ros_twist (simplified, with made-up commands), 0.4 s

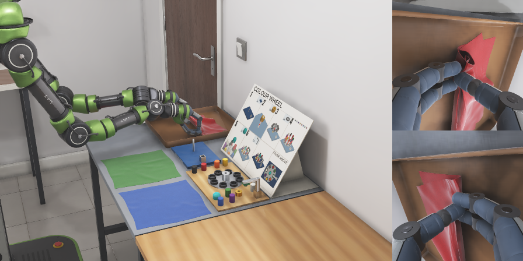R 782 -105 31, 64 0 -77, -77 1 -64, 0, tips 0 0 140, 12 2 144, -12 5 145. L 783 71 30, 64 0 -77, 77 0 64, 0, tips 0 5 141, 12 -5 144, -12 -6 145. Base. Camera 9 -2105 972, 33 86 -40, 93 -36 -2

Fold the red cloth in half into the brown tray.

right_twist: {linear: {x: -0.015, y: -0.002, z: 0.000}, angular: {x: -0.02, y: 0.01, z: 0.00}}
right_gripper: {position: 0.000}
right_thumb: {thumb_x: 0.000, thumb_y: 0.000, thumb_z: 0.000}
right_index: {index_x: 0.000, index_y: 0.000, index_z: 0.000}
right_middle: {middle_x: 0.000, middle_y: 0.000, middle_z: 0.000}
left_twist: {linear: {x: -0.015, y: 0.001, z: 0.000}, angular: {x: 0.00, y: 0.00, z: 0.00}}
left_gripper: {position: 0.000}
left_thumb: {thumb_x: 0.000, thumb_y: 0.000, thumb_z: 0.000}
left_index: {index_x: 0.000, index_y: 0.000, index_z: 0.000}
left_middle: {middle_x: 0.000, middle_y: 0.000, middle_z: 0.000}
cmd_vel: {linear: {x: 0.000, y: 0.000}, angular: {z: 0.000}}
